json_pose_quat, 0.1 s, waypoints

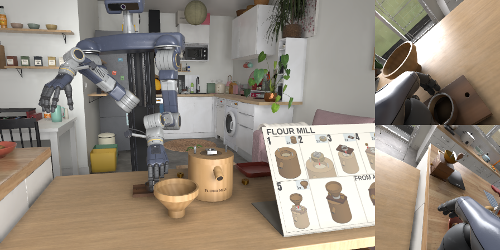R 442 -154 295, 4 0 -100, 100 1 4, 96, tips 15 -12 123, 21 106 124, 4 106 125, -13 107 122, -28 104 102. L 465 215 32, 0 0 -100, -93 -38 0, 72, tips 15 -3 125, 24 -90 126, 6 -90 126, -10 -41 64, -21 -39 56. Base. Camera 1319 508 401, -97 -19 -17, -19 98 0
{"right": {"position": [0.442, -0.154, 0.295], "rotation": [0.018, 0.704, 0.710, 0.014], "gripper": 0.096, "thumb": [0.015, -0.012, 0.123], "index": [0.021, 0.106, 0.124], "middle": [0.004, 0.106, 0.125], "ring": [-0.013, 0.107, 0.122], "little": [-0.028, 0.104, 0.102]}, "left": {"position": [0.465, 0.215, 0.032], "rotation": [0.001, 0.830, -0.558, -0.001], "gripper": 0.072, "thumb": [0.015, -0.003, 0.125], "index": [0.024, -0.090, 0.126], "middle": [0.006, -0.090, 0.126], "ring": [-0.010, -0.041, 0.064], "little": [-0.021, -0.039, 0.056]}, "base": [0.000, 0.000, 0.000]}

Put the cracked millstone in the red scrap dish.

{"right": {"position": [0.443, -0.154, 0.294], "rotation": [0.018, 0.704, 0.710, 0.013]}, "left": {"position": [0.466, 0.215, 0.044], "rotation": [0.004, 0.830, -0.558, -0.002], "gripper": 0.073, "index": [0.024, -0.091, 0.126], "middle": [0.006, -0.091, 0.126], "ring": [-0.010, -0.040, 0.065], "little": [-0.021, -0.039, 0.059]}}
